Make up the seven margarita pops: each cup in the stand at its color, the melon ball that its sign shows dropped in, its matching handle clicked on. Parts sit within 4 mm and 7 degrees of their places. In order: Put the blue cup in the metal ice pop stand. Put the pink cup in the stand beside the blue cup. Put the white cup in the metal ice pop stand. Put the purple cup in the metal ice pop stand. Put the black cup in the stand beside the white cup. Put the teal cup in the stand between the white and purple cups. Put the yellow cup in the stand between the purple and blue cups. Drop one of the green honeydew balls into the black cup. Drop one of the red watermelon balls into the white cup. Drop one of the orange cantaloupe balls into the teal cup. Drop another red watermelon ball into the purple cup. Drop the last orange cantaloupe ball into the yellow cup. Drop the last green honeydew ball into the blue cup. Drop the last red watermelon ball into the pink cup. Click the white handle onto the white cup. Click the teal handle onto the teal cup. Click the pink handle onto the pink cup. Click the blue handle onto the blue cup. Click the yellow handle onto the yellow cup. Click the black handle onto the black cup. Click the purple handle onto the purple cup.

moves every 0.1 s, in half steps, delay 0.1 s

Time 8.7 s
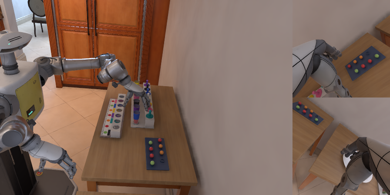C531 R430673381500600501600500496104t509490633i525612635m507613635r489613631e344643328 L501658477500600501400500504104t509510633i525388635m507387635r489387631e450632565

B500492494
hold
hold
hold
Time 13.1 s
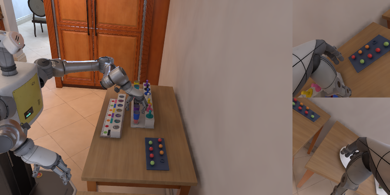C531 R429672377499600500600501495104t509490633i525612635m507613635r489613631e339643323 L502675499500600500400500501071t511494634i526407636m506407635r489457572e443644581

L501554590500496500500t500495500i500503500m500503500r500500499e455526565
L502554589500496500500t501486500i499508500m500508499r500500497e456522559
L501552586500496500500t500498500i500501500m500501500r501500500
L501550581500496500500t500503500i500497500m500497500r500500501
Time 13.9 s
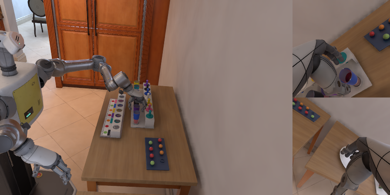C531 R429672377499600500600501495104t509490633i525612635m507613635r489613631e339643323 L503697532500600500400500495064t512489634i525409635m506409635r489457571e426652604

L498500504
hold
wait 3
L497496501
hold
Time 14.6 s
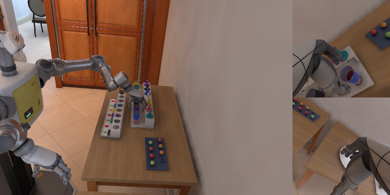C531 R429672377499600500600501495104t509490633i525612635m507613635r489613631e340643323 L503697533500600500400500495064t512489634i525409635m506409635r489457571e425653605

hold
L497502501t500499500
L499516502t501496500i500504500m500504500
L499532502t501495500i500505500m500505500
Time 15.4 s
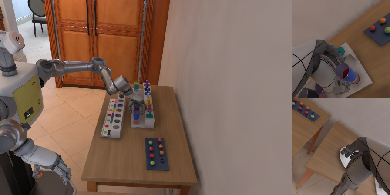C531 R429672377499600500600501495104t509490633i525612635m507613635r489613631e339643323 L503705533500600500400500495052t513483634i525415635m506415635r489457571e424657604

Lt501496500i500505500m500505500
Lt501496500i500505500m500505500
L499500502t501496500i500505500m500505500
Lt501496500i500505500m500505500
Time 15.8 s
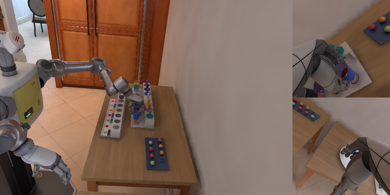C531 R429672377499600500600501495104t509490633i525612635m507613635r489613631e339643323 L503706533500600500400500495041t514479634i525421635m506421635r489457571e424658605

Lt500501500i500501500m501500500
L497496501t500495499i500502499m500501499r500500499
L497484501t501489498i500504499m500504499r500500497
L497466503t501485497i499506498m500506498e504476500
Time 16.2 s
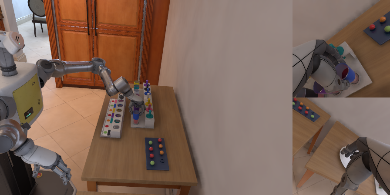C531 R429672377499600500600501495104t509490633i525612635m507613635r489613631e339643323 L503706533500600500400500495039t514479634i526424636m507423635r489457571e424658604

L496442505t501487498i499507499r500500497e503462503
L494420508t501486498i499508499m500507498r500500497
L485408519t501487498r500500497
L476406533t501487497r500499497
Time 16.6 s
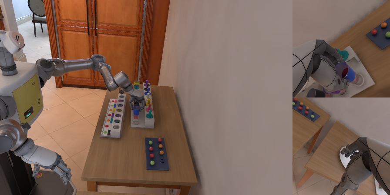C531 R429672377499600500600501495104t509490633i525612635m507613635r489613631e339643323 L503697534500600500400500495036t514476634i526424635m507424635r489456567e424651606

L464416552t501486497r500499497
L454436569t501486497r500499497
L446464581500502500500t501486497r500499497
L440490589500504500500t501486497e403458560
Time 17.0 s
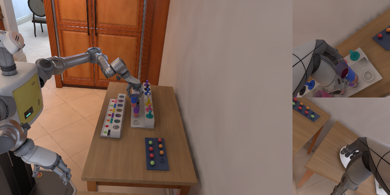C531 R429672377499600500600501495104t509490633i525612635m507613635r489613631e339643323 L496678544500600500400500495036t514476634i526424636m507424635r489455563e415640614

L439512591t501486497r500499498
L440522589499502502500t501486497r500499499
L443530584t501486497
L444534580t501486497
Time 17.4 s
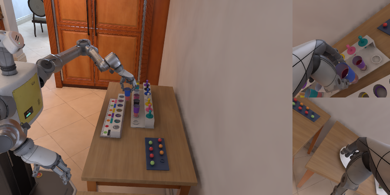C531 R428672377499600500600501495104t509490633i525612635m507613635r489613631e339643323 L483679563500600500400500497036t514476634i526424636m507424635r489454560e393631626

L451534570500502500500t501486497
L459532556t501486497
L474532534t501486497
L488528517t501486497
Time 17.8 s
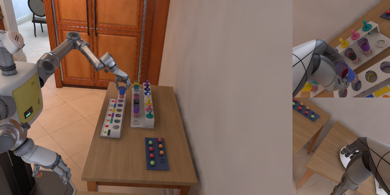C531 R428672377499600500600501495104t509490633i525612635m507613635r489613631e339643323 L474685577501600500400501498036t514476634i526424636m507424635r489454560e375622629

L496518505t501486497
Lt501486497
Lt501486497
Lt501486497
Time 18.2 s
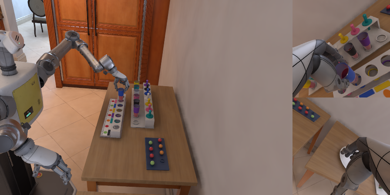C531 R429672377499600500600501495104t509490633i525612635m507613635r489613631e340643323 L472691580500600500400500498036t514476634i526424636m507424635r489454560e373621629

Lt501486497
L499500502t501486497
L502510501t501486497
L503524499t501486497
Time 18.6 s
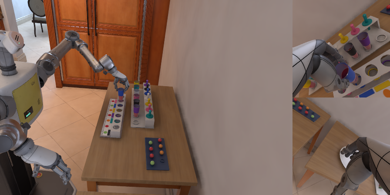C531 R429672377499600500600501495104t509490633i525612635m507613635r489613631e340643323 L472691580500600500400500498036t514476634i526424636m507424635r489454560e373621629

L501538498t501486497
L498546499t501486497
L497544501
L497536501
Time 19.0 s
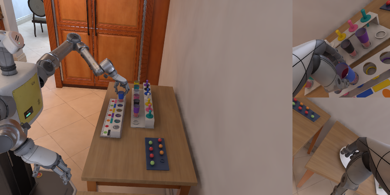C531 R429672377499600500600501495104t509490633i525612635m507613635r489613631e340643323 L472698580500600500400500498036t514476634i526424636m507424635r489454560e375626630

L497526501
L498518499
L498510499
hold
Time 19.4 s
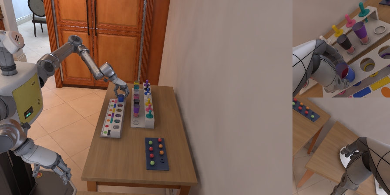C531 R429672377499600500600501495104t509490633i525612635m507613635r489613631e340643323 L472705580500600500400500498036t514476634i526424636m507424635r489454560e377630630

hold
L498498499t501490498i499506499m500505499
L498500499t500497500i500502500m500502500
Lt500501500i500499500m500499500
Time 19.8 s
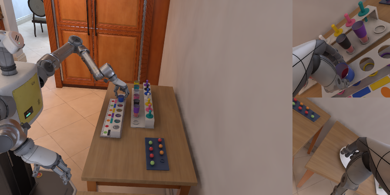C531 R429672377499600500600501495104t509490633i525612635m507613635r489613631e340643323 L472706580500600500400500498036t514476634i526424636m507424635r489454560e377630630

hold
Li500499500
Lt500501500i500499500m500499500
Lt500503500i500497500m500497500
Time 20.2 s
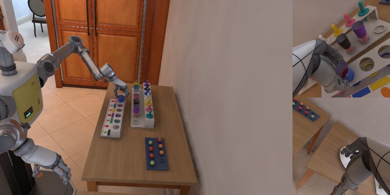C531 R429672377499600500600501495104t509490633i525612635m507613635r489613631e340643323 L472706580500600500400500498039t514478634i526422636m507423635r489454560e377630630

L497496501t499506500i500493500m500493500r500501503
L497484501t499509500i500490500m500491500r500502506
L500466500t498509500i500490500m500490500r500503507
L505450502t499506500m500493500r500501506
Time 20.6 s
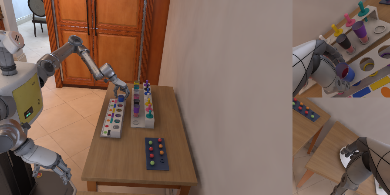C531 R429672377499600500600501495104t509490633i525612635m507613635r489613631e340643323 L472705580500600500400500498049t513482634i526417636m507417635r489455562e377629630

L515442505r500500505
L538454513r500500503
L561474521500498500500
L578494526r500500501e554536491
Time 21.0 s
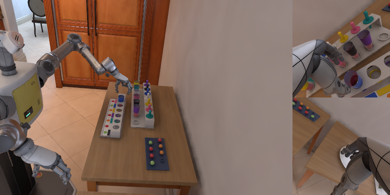C531 R428672377500600500600500495104t509490633i525612635m507613635r489613631e340643323 L477694582500600500400500498064t512489634i526409636m507409635r489456570e377626630

L585502530500496500500e563538487
L580504527e559536485
L564506522
L542512514501498498500
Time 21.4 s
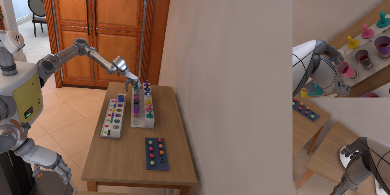C531 R429672377499600500600501495104t509490633i525612635m507613635r489613631e340643323 L494694587499600499400499496065t512490634i526409636m507409635r489456571e389634627

L521516507
L507512503
hold
hold
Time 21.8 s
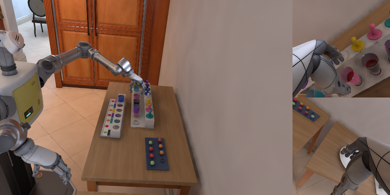C531 R429672377499600500600501495104t509490633i525612635m507613635r489613631e339643323 L501697589499600499400499495065t512490634i526409636m507409635r489456571e394638626

hold
L497516501t501497500i500502500m500504500
L497534501t501495500i500504500m500505500
L498540499m500505500
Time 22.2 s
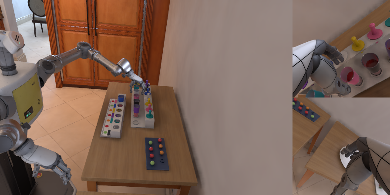C531 R428672377499600500600501495104t509490633i525612635m507613635r489613631e339643323 L501698589500600499400500495063t512489634i526409636m507410635r489456571e394639626

L498534499t501496500i500504500m500505500
L497520501t501496500i500505500m500505500
Lt501496500i500506500m500505500
Lt501496500i500506500m500505500
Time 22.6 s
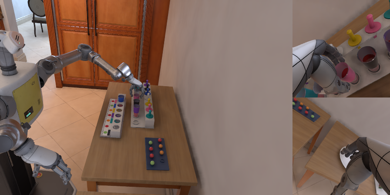C531 R429672377499600500600501495104t509490633i525612635m507613635r489613631e339643323 L501706589500600499400500495051t513483634i526415636m507417635r489456571e395642626

Lt501496500i500507499m500505500
L498498499t501496500i500507499m500505500
Lt501496500i500506500m500505500
Lt500501500i500501500m500505500
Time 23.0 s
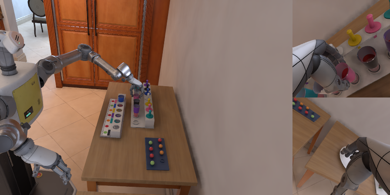C531 R429672377499600500600501495104t509490633i525612635m507613635r489613631e339643323 L501706589500600499400500495041t514479634i526423635m507422635r489456571e395642626

L497496501t500498500m500501500
L497486501t501491499i499503499m500502499r500500498
L496470500t501485498i499505499m500504498r500500497
L488448501t501490498r500500497
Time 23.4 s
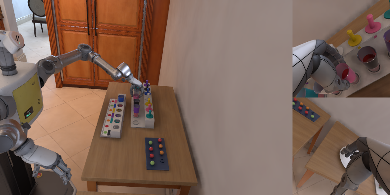C531 R429672377499600500600501495104t509490633i525612635m507613635r489613631e339643323 L501705589500600499400500495038t514478634i526425635m507425636r489456571e395642626

L476436505t501490498i499507499m500506498r500500497
L452438509t501489498m500507498r500500497
L432450515500502500500t501487498i499507499r500500497
L417466520500504500500t501485497i499508498m499507498r500499497
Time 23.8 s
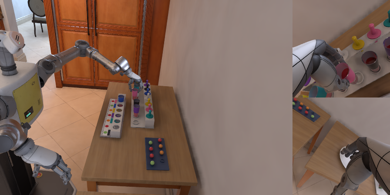C531 R429672377499600500600501495104t509490633i525612635m507613635r489613631e339643323 L497695590500600500400500495036t514477634i526425635m507425635r489456567e389634627

L410482519500504500500t501485497r500499497
L418490516499504502500t501485497r500499497
L434494514t501485497m500507498r500499497
L457504509499502502500t501485497
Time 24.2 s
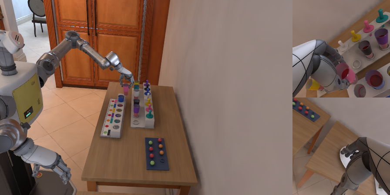C531 R428672377499600500600501495104t509490633i525612635m507613635r489613631e339643323 L478688594501600500400501498036t514477634i526426635m506426635r489455563e372620629

L476514505t501485497r500499498
L488512501t501485497r500499499
L495504502t500485497
Lt500485497
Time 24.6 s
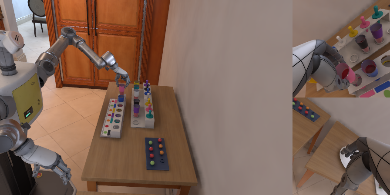C531 R429672377499600500600501495104t509490633i525612635m507613635r489613631e340642323 L472690596500600500400500499035t514477634i526426635m507426635r489454560e367615629

Lt500485497
L498500499t500485497
L501510498t500485497
L501524498t500485497
